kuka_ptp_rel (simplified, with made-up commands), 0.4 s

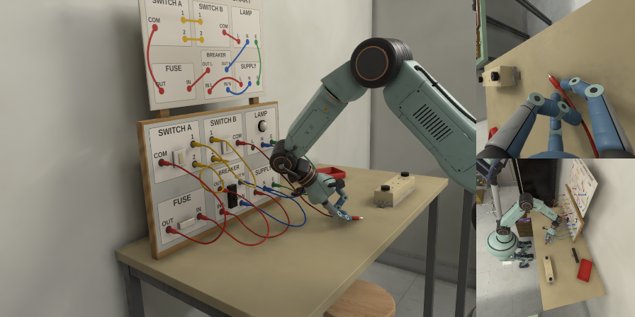R joints 2 23 102 148 -78 148, 361 -145 28, -48 -51 -71, 49 52 -70, 26, tips 0 28 102, 15 9 147, -15 9 146. Torso joints 93. Base. Camera -84 804 425, 65 -73 -21, -75 -66 -6

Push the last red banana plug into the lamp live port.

PTP_REL {A1 0.16, A2 1.38, A3 0.12, A4 -0.17, A5 1.19, A6 0.82}
GRIP(25.9)
SET_middle({middle_x 0.2, middle_y 1.0, middle_z 0.7})
